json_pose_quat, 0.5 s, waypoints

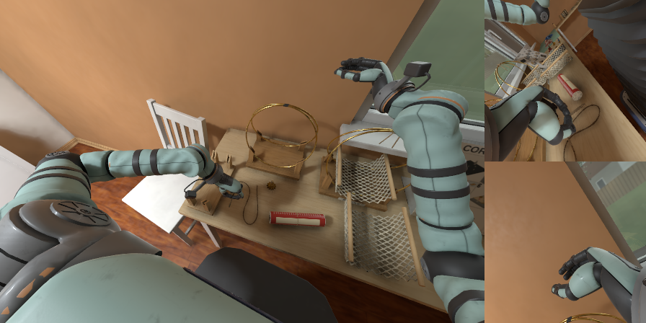R 578 -12 1246, 25 96 -10, 96 -24 10, 19, tips 13 24 105, 17 55 105, 3 55 106. L 314 177 908, 0 0 -100, -31 95 0, 0, tips 15 -33 91, 17 -43 92, 5 -38 54. Base. Head 24 49. Camera 95 33 1435, 56 27 -79, 40 -91 -2
{"right": {"position": [0.578, -0.012, 1.246], "rotation": [0.382, -0.563, -0.482, -0.551], "gripper": 0.019, "thumb": [0.013, 0.024, 0.105], "index": [0.017, 0.055, 0.105], "middle": [0.003, 0.055, 0.106]}, "left": {"position": [0.314, 0.177, 0.908], "rotation": [0.001, -0.155, 0.988, 0.000], "gripper": 0.000, "thumb": [0.015, -0.033, 0.091], "index": [0.017, -0.043, 0.092], "middle": [0.005, -0.038, 0.054]}, "base": [0.000, 0.000, 0.000], "head": [0.416, 0.851]}

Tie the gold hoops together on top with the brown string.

{"right": {"position": [0.579, -0.012, 1.263], "rotation": [0.386, -0.566, -0.479, -0.549], "middle": [0.003, 0.054, 0.105]}, "left": {"position": [0.314, 0.177, 0.926], "rotation": [0.001, -0.155, 0.988, -0.001], "thumb": [0.015, -0.038, 0.089], "index": [0.017, -0.038, 0.089]}}
